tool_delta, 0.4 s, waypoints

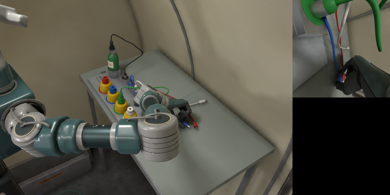R 154 780 708, 50 78 -37, 61 -2 79, 11, tips 14 28 124, 15 65 126, 6 44 74, -10 40 66, -21 39 60. Base. Camera 794, 0 67 74, 100 0 0

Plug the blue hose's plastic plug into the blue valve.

R502500503500500500489t502507500i501493500m500500500r500500499l499500499 B500500500
